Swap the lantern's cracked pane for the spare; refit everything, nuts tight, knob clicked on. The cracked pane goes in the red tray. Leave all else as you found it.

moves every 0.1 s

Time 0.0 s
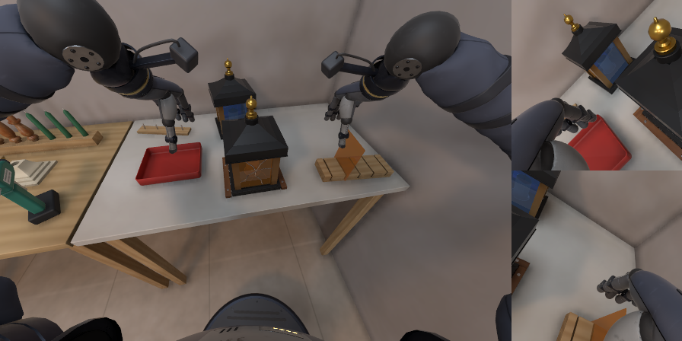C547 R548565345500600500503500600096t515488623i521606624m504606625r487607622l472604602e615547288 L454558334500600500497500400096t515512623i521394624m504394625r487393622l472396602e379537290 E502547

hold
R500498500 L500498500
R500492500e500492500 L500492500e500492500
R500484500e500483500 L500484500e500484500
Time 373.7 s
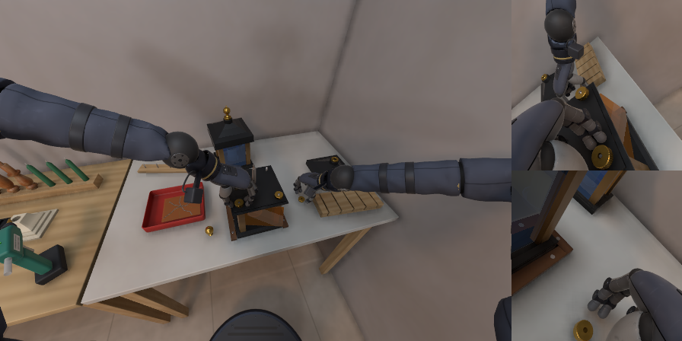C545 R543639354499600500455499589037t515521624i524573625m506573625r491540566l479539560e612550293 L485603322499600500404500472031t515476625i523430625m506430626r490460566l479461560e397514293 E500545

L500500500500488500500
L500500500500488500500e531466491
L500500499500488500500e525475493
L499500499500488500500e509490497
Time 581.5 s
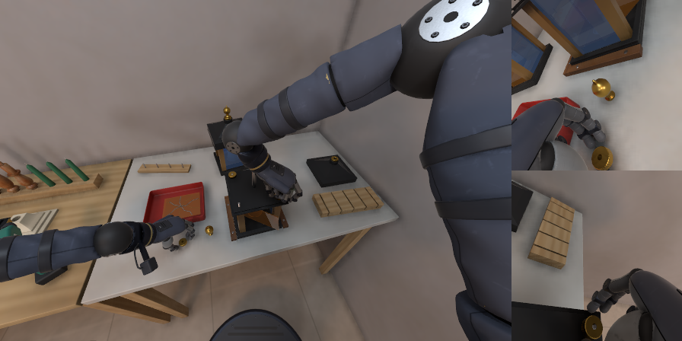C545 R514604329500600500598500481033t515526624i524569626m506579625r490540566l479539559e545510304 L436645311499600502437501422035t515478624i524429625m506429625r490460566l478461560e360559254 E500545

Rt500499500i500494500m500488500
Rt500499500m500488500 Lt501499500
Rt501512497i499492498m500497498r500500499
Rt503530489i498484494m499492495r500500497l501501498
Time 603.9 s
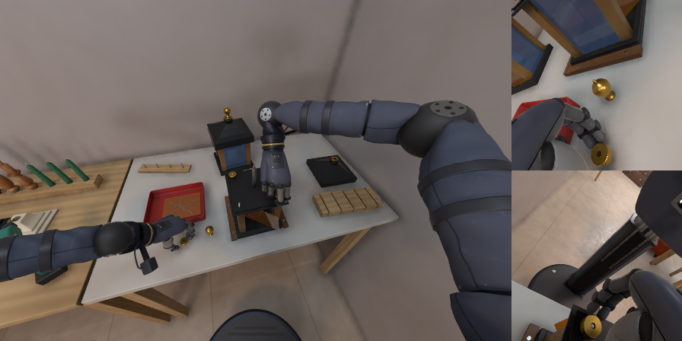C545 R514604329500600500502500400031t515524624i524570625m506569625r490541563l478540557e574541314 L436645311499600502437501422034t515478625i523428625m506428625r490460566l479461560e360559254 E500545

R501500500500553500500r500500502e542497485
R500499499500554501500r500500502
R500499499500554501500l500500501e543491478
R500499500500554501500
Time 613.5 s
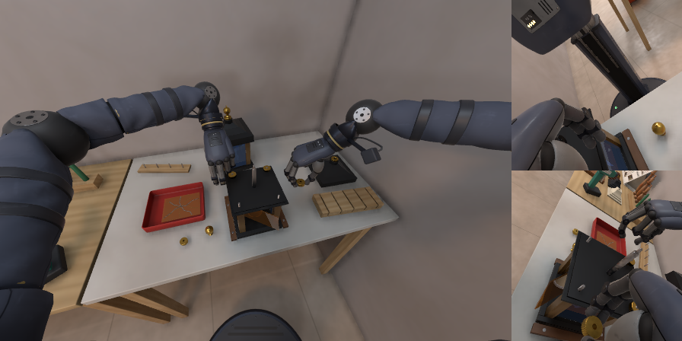C545 R530596334500600500400500509019t514530624i523564625m506564625r490543556l478542551e613530286 L469597342501600499477501597034t515477624i523428625m506428625r490460566l479461560e413544312 E500545

R509504503500534500500t501510498i500495499m500495498e514500482 L520502519501539501500
R509506503500533500500t501511497i499495498e512503486 L517503517501534501500e552494508
R508509502500532500500e510508490 L513504514501528501500e543487503
R507513502500530500500t501510497e507510495 L507502509501518501500e528488500
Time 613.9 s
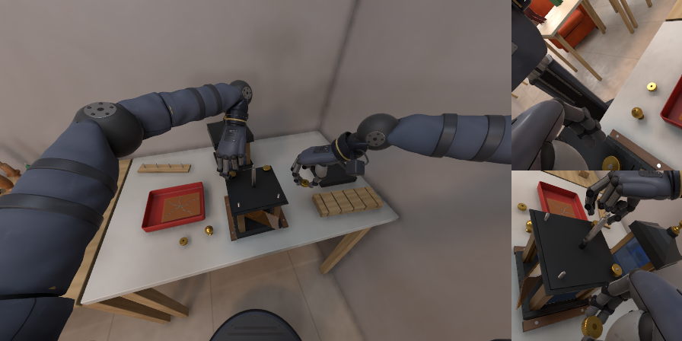C545 R534599335500600499416500554019t514530624i523563625m506564625r490543556l478542551e618531279 L476598349500600499527501596034t515477624i523428625m506428625r490460566l479461560e435541316 E500545

R506516502500528500500e504509499
R505522502501525500500t501514496i499493498m500493497e500507503
R504529502501521499500t502517495i499492498m500492497
R503538502500515499500t502518494i499491497m500491496
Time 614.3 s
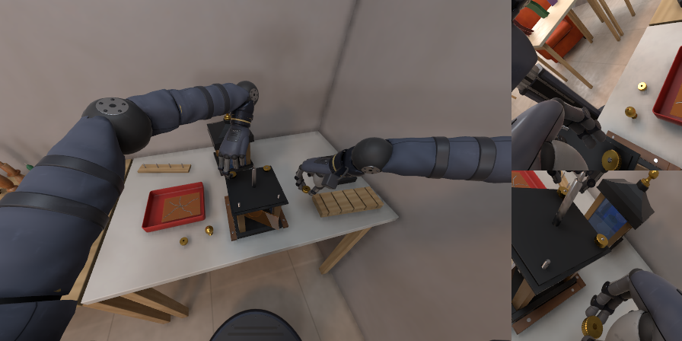C545 R537608336500600500441500581018t514530624i523563625m506563625r490543556l478542551e619535281 L477598350500600500533501594034t515477624i523428625m506428625r490460566l479461560e438540316 E500545

R503547501500510500500
R503552501500507500500t502517495i499492498
R502553501500506500500e494531514
R501547500501505500500e493528512 L500500500
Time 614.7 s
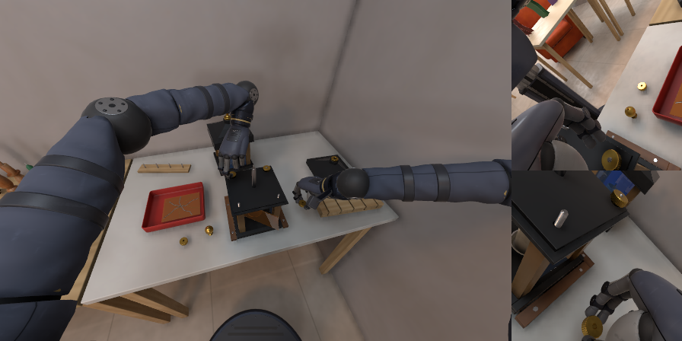C545 R537626337500600499450501587018t514530624i524563625m507563625r490543556l478542551e617547286 L477598350500600500533500594034t515477624i523428625m506428625r490460566l479461560e438540316 E500545

R500539500501504500500t502515495m499492497
R500524500t501513496i499494498m499494498
Rt501512497
Rt501511497m500494498
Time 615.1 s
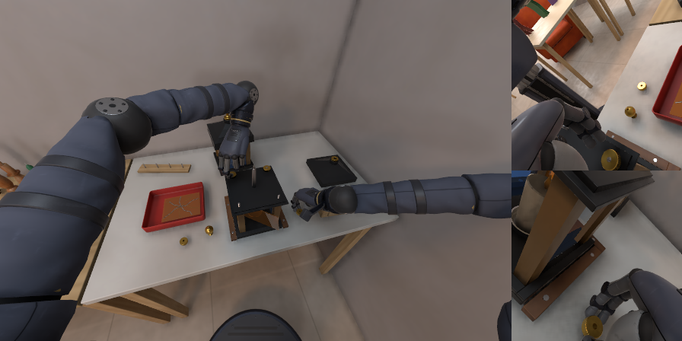C545 R537641337500600500454500589018t514530624i524563625m506564625r490543556l478542551e615554289 L477598350500600500533500594034t515477624i523428625m506428625r490460566l479461560e438540316 E500545

hold
R500500500
Rt502512497
R501501500 L500502500t500499500
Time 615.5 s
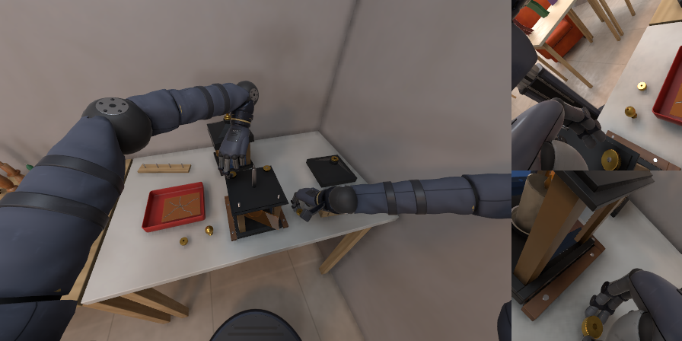C545 R538641337500600500454500589018t514530624i524563625m506563625r490543556l478542551e615554289 L477598350500600500533500594034t515477624i523428625m506428625r490460566l479461560e438540316 E500545

R500505499501500500500 L500508499t501490498i500504500m500504499r500500498l500500499
R500509499502500499500 L500513498501500499500t500499500i500499500m500500501r499500500l501500500
R500511499503500499500 L499514499t501489497i500505499m500505498r500500498l500500499
R499510499 L499512500t499504501i500500501m500500501r500500501l500500501
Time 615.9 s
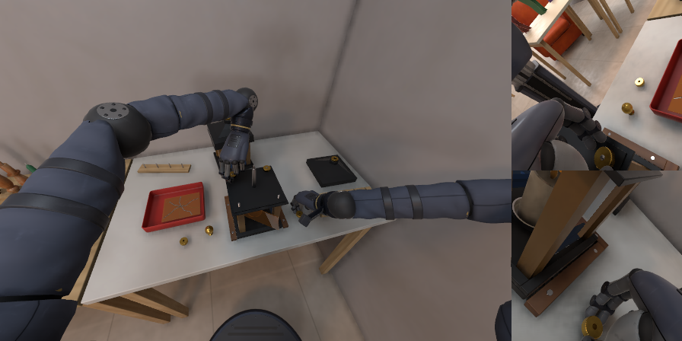C545 R538644337501600503454498589018t514530624i524563625m506563625r490543556l478542551e615557289 L477603350500600501533499595025t516471623i523431625m506432624r490460565l479461559e437542316 E500545

R499505499502500500500 L500507499t499504501i500500501
R500502500 Lt499506501m500498501
Rt502511497i499496499m500495498
Rt501507498i499497499m500497499 Lt500495500i500506500m500505500
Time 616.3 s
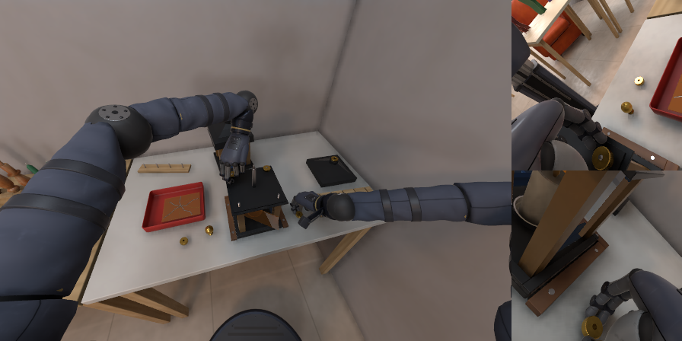C545 R538645337501600504454496589019t514530624i524563625m506563625r490543556l478542551e615559289 L477604350500600501533499594031t515477624i523431626m506430625r490460566l479461560e437544317 E500545

Rt500502500i500499500m500499500 Lt500495500m500505500
Rt500499500i500501500m500501500 Lt500495500i500506500m500505500
Rt500498500i500502500m500502500 L500501501i500502499m500501499
Rt500496500i500503500m500503500 Lt502481494i499508497m500507497r500500498l500500498
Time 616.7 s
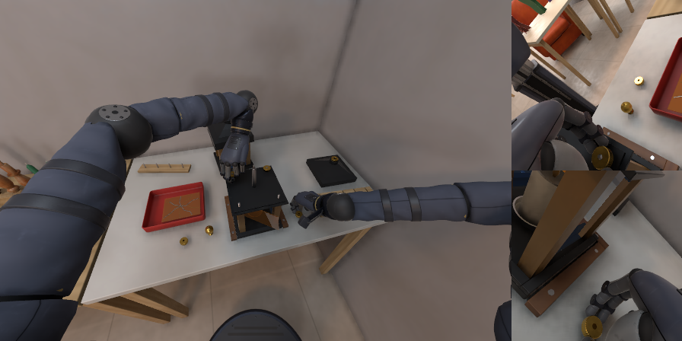C545 R538645337501600504454496589022t514528624i524565625m506566625r490543556l478542551e615559289 L477604350500600501533499595022t515473625i524436625m506436625r490460566l479461560e437544317 E500545

Rt500494500i500505500m500505500r500500501l500500501 Lt504465485i498517493m499515493r500500497
Rt500493500i500506500m500505500r500499504l500498504 Lt506456477i497522491m499519491l501500497
Rt501492501i500504500r500497505l500499503 Lt507459478m499518491r500500497l501499497
Rt501492501r500498506l500499504 Lt507459479i496522491m500518491r500500497
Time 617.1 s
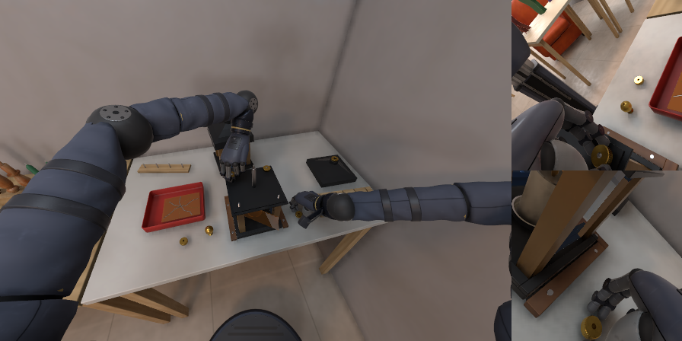C545 R537645337501600505454496589030t515525624i524571625m506571625r490541560l478541554e615559289 L477604350500600501533499595015t514469623i525438625m505439624r490460563l479460556e437544317 E500545

Rt501492501r500500504 Lt506463482i496520492m500516492r500500497l501500498
Rr500500504l501498504 Lt505468486i495517494m500513494r500500497l500500498
Rt500493501r500500502 Lt504475490i495512496m499510496l500500498
Rr500500502l501499503 Lt503482494i496509497m500506498r500499497l500500498
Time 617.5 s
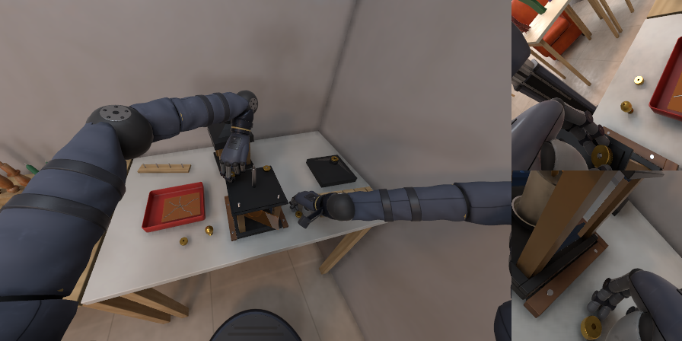C545 R538645337501600505454496589034t515522624i524571625m506571625r490540564l478539558e615559289 L477604350500600501533499595016t514469624i525438625m506438624r490460560l479460554e437544317 E500545

Rr500500502 Lt503487497i498507498m500504499l500499498
Lt503490498i498506499m501503499r500499498l500499498
hold
Lt503488497i498506498r499499499l500499499
Rt501496501
Lt503486496i498507498r499499499
Lt503482494i498509497m500506497r500498499
Rt501497501 Lt504477492i498512496m499508496
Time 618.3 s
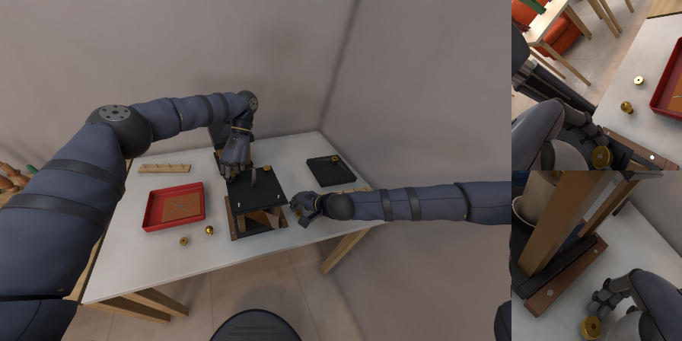C545 R538645337501600505454496589035t515521624i524571625m506571625r490540566l479539559e615558289 L477604350500600501533499594018t514471624i523437625m506438624r490458556l478458551e437544317 E500545

L500500500500494500500t504476491m499509496
L500500500500474500500t505473490i498514495m499510496e488500499
L499500500500456500500i498515495m500510496
L499500500500448499500e463500496
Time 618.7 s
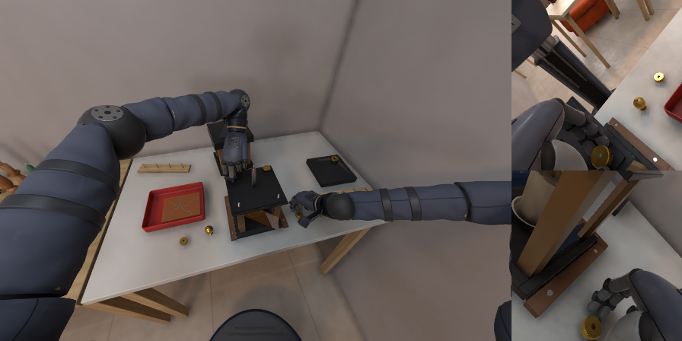C545 R537644337501600504454496589035t515521625i524571625m506571625r490540566l479539559e615558289 L477604350499600501500499600017t511470624i524438625m505438624r490457556l478458551e432544316 E500545

Rt500498500 L500500500500447499500t509475491i497512496m500510496
L501500500500447499500t510479493i497509497m500509497e452496488
Rt501498500 L502500500500446499500t512482495i497506498m500508497
L501500500500446499500t511485496i498506498m500507498e451489480
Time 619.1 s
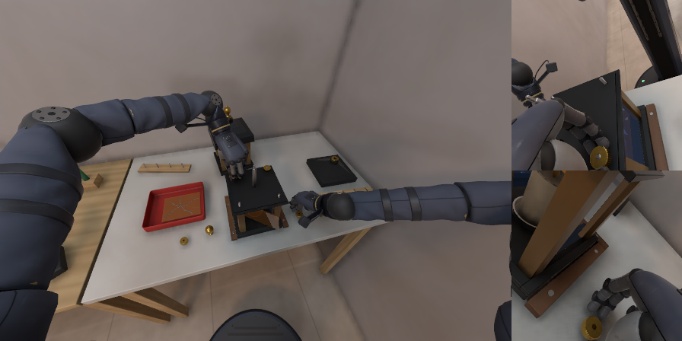C545 R538644337501600504454496589034t514522624i524571625m506571625r490540566l479539559e615558289 L477604350499600501430499571017t512470624i524439625m506437624r490457556l478458551e413542312 E500545

L500500500500447499500t508486496i498506498m500506498
L500501500500447499500t505487496m500504498e463478476
Rt501499501 L500501500500448499500t503486496m500505498
L500501499500450500500t503482494i498510497m500506497
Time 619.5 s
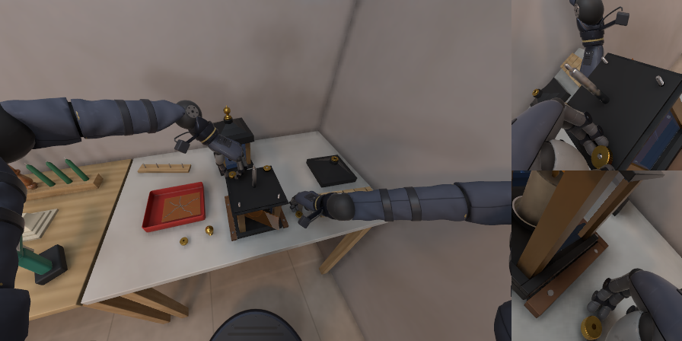C545 R538645337501600504454497589034t515522625i524571625m506571625r490540566l479539559e616558289 L477604350500600500400500501018t517471624i523437625m506438624r490457556l478458551e398534303 E500545

L501501499500454500500t503476491i498513495m500509496e504451483
Rt502499500 L501501499500466500500t503475491m500510496
L501500500501478500500t504474491
L501500500500484500500t505473490i498513495
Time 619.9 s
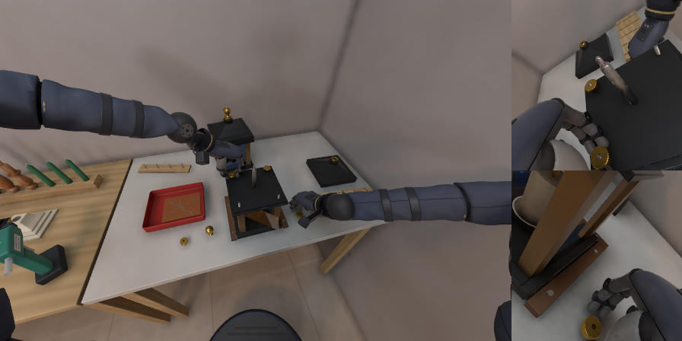C545 R538645337501600504454497589034t515522625i524571625m506571625r490540566l479539559e615559289 L477604350501600500411501454017t515470624i523439625m506438624r490457556l478458551e401517297 E500545

L500500500500485501500t505474490i498512496e526470494
L500501500500485501500t505476491i498511496m499509496e523476495
L500501500500485501500t505478493i498511497e514486497
L500501500500485501500t505480494i498510497m500508497e508492499
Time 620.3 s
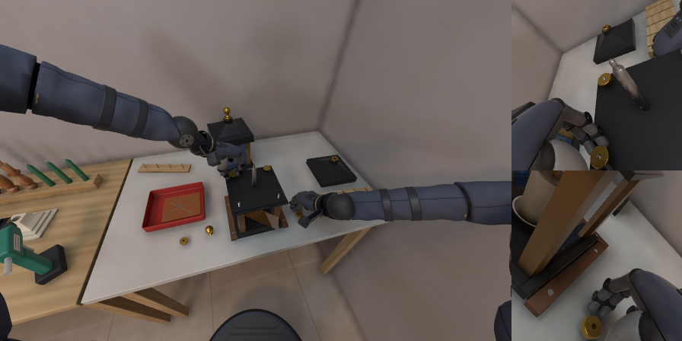C545 R538645337501600504454497589034t515522625i524571625m506571625r490540566l479539559e615558289 L477604350501600500426501433017t515470624i524438625m505438624r490457556l478458551e408508295 E500545

L500501500500484501500t505481494e508494499
L500501500500482502500t504483495i498510497m500507497e503500501
Rt502500500 L501501500501481502500t504485495i499508497e494509504
L500501500501480501500t504486496i499509497m500507497e489516507
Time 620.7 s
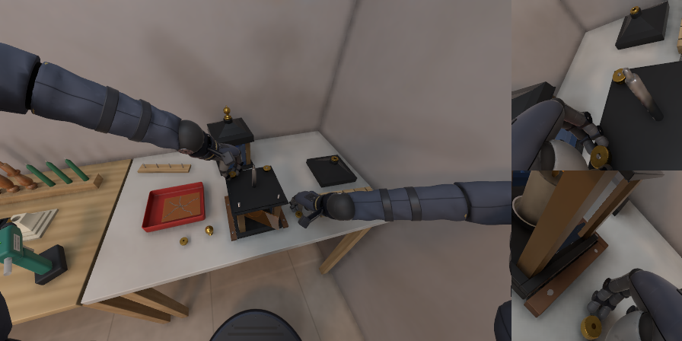C545 R538645337501600504454497589034t515522625i524571625m506571625r490540566l479539559e615558289 L477604350501600500445500416017t515470624i523438625m505437624r490457556l478458551e408508295 E500545

L500501501501480500500t504484495e490518507
Rt501500500 L501501501500473501500t504480493i498512496m500510496e494523512
L501501501500460501500t504477492i497513496m500511496e502530519
L500501501500450501500m500511495e519522522
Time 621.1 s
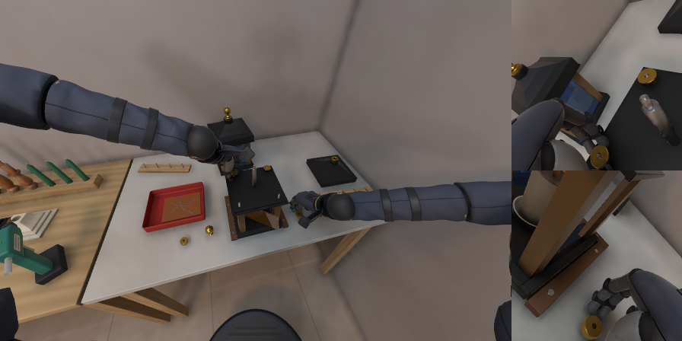C545 R538645337501600504454497589034t515522624i524571625m506571625r490540566l479539559e616558289 L477604350501600500484500401017t515470624i524438625m506437624r490457556l478458551e406518300 E500545

L500500501500447501500
L501501501500447502500
L501501501500447502500t503478492m500509496e548502516
L500501500499447501500t503480493i498511496e549500512
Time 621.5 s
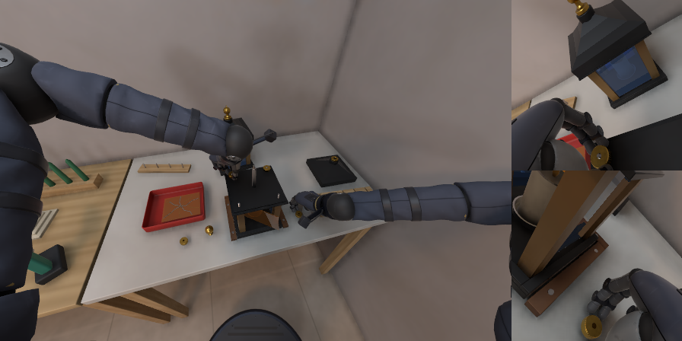C545 R538645337501600504454497589034t515522624i524571625m506571625r490540566l479539559e615558289 L477604350502600501558500418017t515470624i523438625m506438624r490457556l478458551e422520308 E500545

L500501500499447501500t503481494m500508497
L500501500499446501500e538512510
Rt501500500 L500500500499447501500
L500500500499447501500
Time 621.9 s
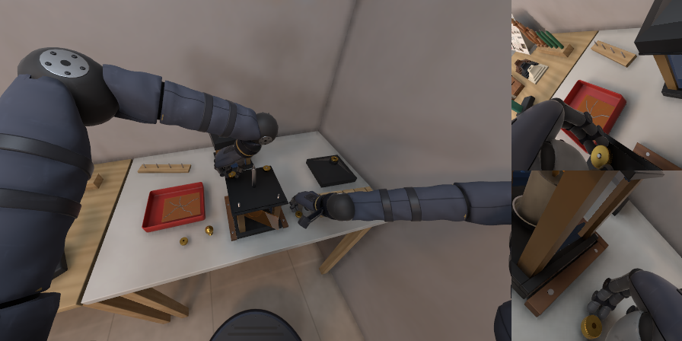C545 R538645337501600504454497589034t515522624i524571625m506571625r490540566l479539559e615559289 L477604350501600501598499483017t516470624i523438625m506438624r490457556l478458551e437524312 E500545

L500501500499447501500e521520507
L500501500500459501500t501490497i499506498m500504498
L500500500500480500500t499500500i500499500m500500501
Rt501501501 Lt500501500i500498500m500498500
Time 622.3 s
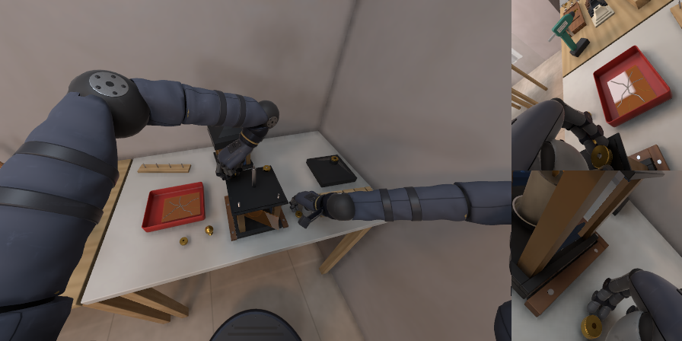C545 R538644337501600504454497589034t515522624i524571625m506571625r490540566l479539559e615558289 L477604350500600501592500539019t515471624i524437625m506437624r490457556l478458551e443530314 E500545

Lt500503500i500497500m500497500
Lt500503500i500497500m500496500
Lt500504500i500495500m500495500r500501502l500501501
Lr500500504l500500503
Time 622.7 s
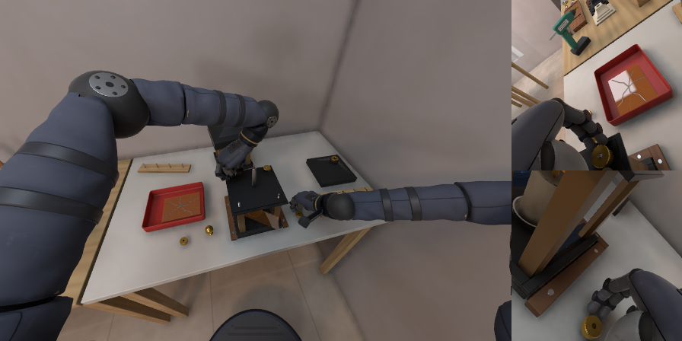C545 R538644337501600504454497589033t515523625i524571625m506571625r490540566l479539559e615558289 L477604350501600501592499539027t515475624i524433625m506433625r490457556l478458551e442530314 E500545

Lm500498501r500501505l500501503
L500500501500511500500m500499501r500503505l501503504
Rt501500500 L500500501500532500500r500503504l501502505
L500499500500547500500r500502503
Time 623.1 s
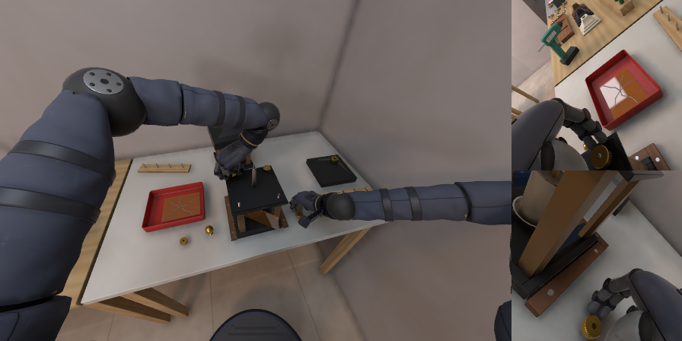C545 R538644337501600504454497589033t515522625i524571625m506571625r490540566l479539559e615558289 L477604350501600500596499527031t515476624i524430625m507431625r490459562l478461555e441528313 E500545

Rt501500499 L500499500500552501500r500500502e481479492
L499500500500553501500r500500502l500500502e472488494
L499501500500553500500
L500501500500552500500
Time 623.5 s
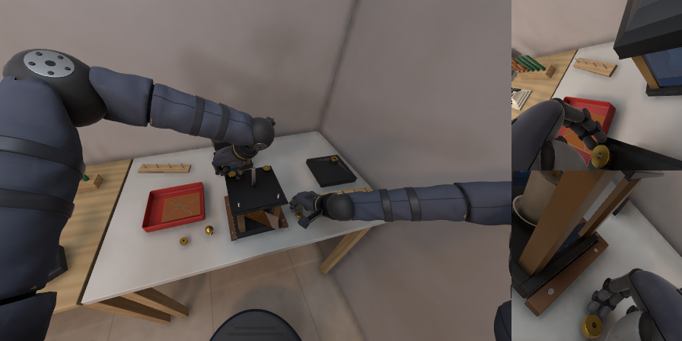C545 R538645337501600504454497589033t515522624i524571625m506571625r490540566l479539559e615559289 L477604350500600500583500444031t516476624i524430625m507431625r490460565l479461559e429523311 E500545

L500500500500552500500r500499501
L500500500500552500500t499500500e456497486
Rt501500501 L500500500500552499500
L499500501500552499500e453504482
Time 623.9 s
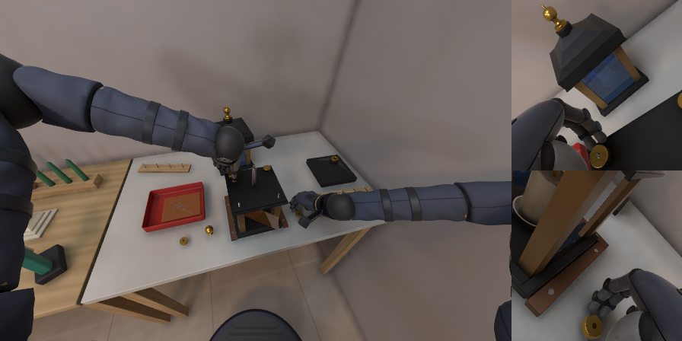C545 R538644337501600504454497589034t515522624i524571625m506571625r490540566l479539559e615558289 L477604350500600500520500402031t515476624i524430625m506431625r490460566l479461560e411522305 E500545

L499500501500553500500
L499500501501548500500e465505483
L499501501500540499500
L499500501499535499500
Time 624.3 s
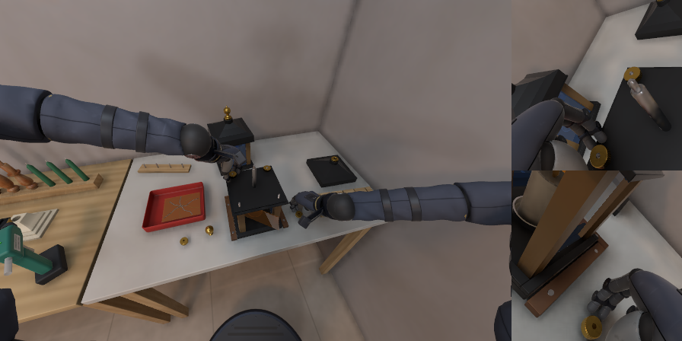C545 R538645337501600504454497589034t515522625i524571625m506571625r490540566l479539559e616558289 L477604350499600500452500412031t515476624i524430625m506431625r490460566l479461560e398524299 E500545

L499500502500532499500
Rt501500500 L500500503500531499500
L500500502500530500500
L500500501500530500500
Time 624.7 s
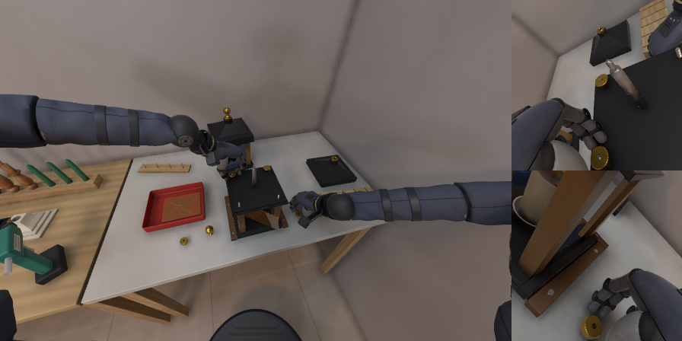C545 R538645337501600504454497589034t515522624i524571625m506571625r490540566l479539559e615558289 L477604350500600500418500442031t515476624i524430625m506431625r490460566l479461560e393529298 E500545

L500501500500533500500
L499501500500537500500
L499501501500541500500
L500500501500546500500e520525518
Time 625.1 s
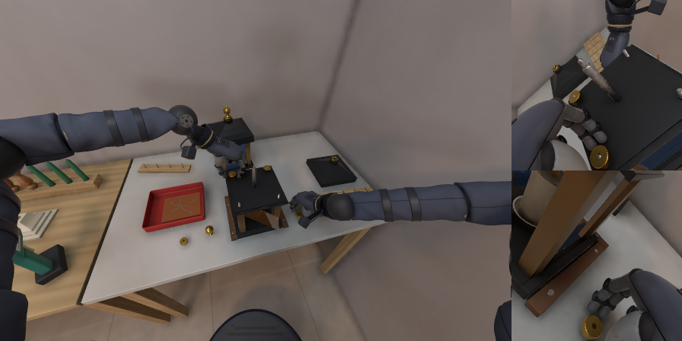C545 R538645337501600504454497589034t515522624i524571625m506571625r490540566l479539559e615559289 L477604350500600500400500491031t515476624i524430625m506431625r490460566l479461560e393544302 E500545

L501500500500551500500
L501500500500553500500e539512523
L501501501500553500500
L501500501501553501500
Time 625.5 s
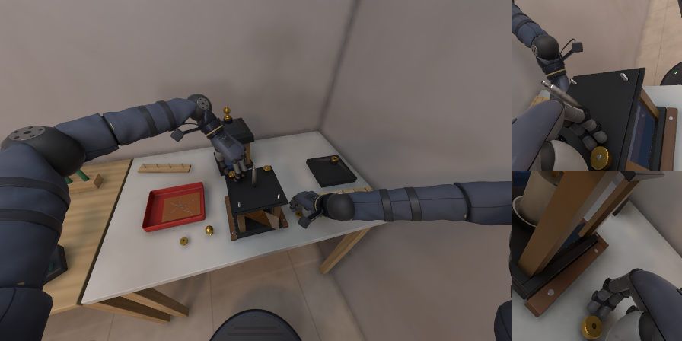C545 R538645337501600504454497589034t515522624i524571625m506571625r490540566l479539559e615559289 L477604350501600500422501562031t515476624i524430625m506431625r490460566l479461560e408550311 E500545

L500501500501553501500e550501517
L500500501501553501500
L500500501501554502500t500495500i500505500m500505500e549494510
L500500501501554502500
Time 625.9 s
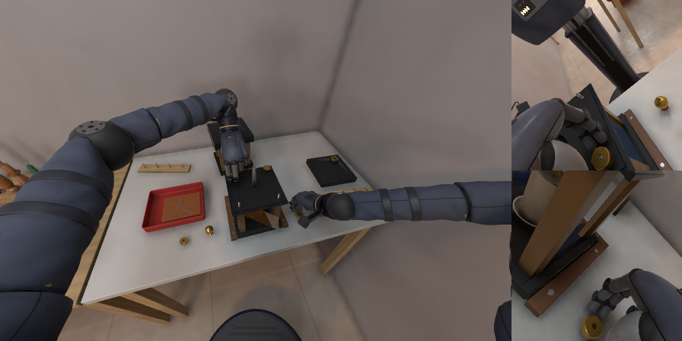C545 R538644337501600504454497589034t515522624i524571625m506571625r490540566l479539559e615558289 L477604350502600500488500599029t515476624i524431625m506431625r490460566l479461560e428550316 E500545

L500500501501548502500t500495500i500505500m500505500e533488503
L499500501501529502500t500495499i500502499m500502499
L499500501501511502500t502479493i499509497m499508496r500500498l500500498
Lt503472490i498512496m499511495r500500497l501500497
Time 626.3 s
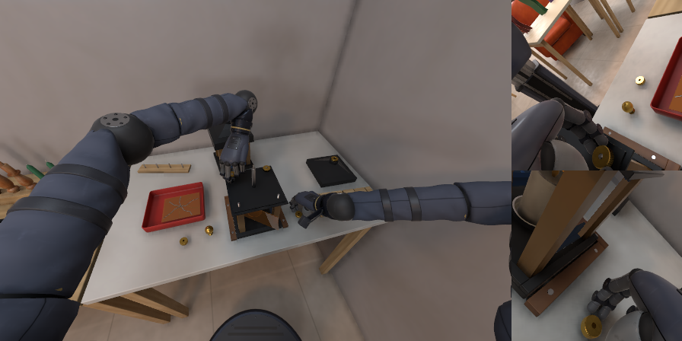C545 R538645337501600504454497589033t515522624i524571625m506571625r490540566l479539559e615558289 L477604350501600500533500594020t515471624i524436625m506437624r490459566l478461559e436547317 E500545

Lt503474490
L499500500501495501500t504468486i498515495m500512495r500500497l501499497
L499500500501476501500t505466484i498517494m500512494r500500497e489498499
L498500500500457500500t505467486i497518494m500513495l500500498
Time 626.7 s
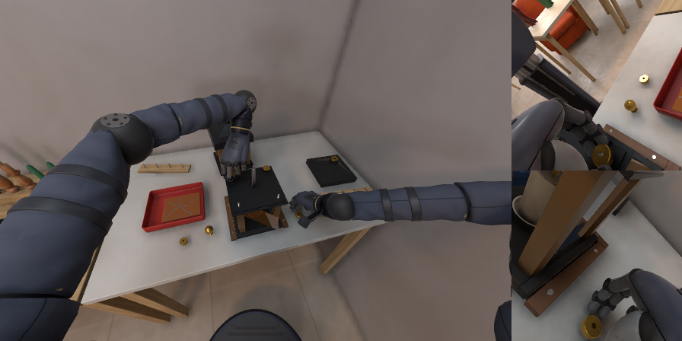C545 R537645337501600504454497589034t515522624i524571625m506571625r490540566l479539559e615558289 L477604350500600500520500598016t514469623i524437625m506439623r490460562l479460556e435547317 E500545

L498500500500448500500t505471488i497516495m499511496r500500497l500500498
L498500499500446500500t505476491i498512496m499509497l500500498e454502492
L498500499500446500500t505482494i499508497m500506498r500499497l500499498
L499500499500446500500t505487496i498506498m500503499r500499497l500499498e448496484
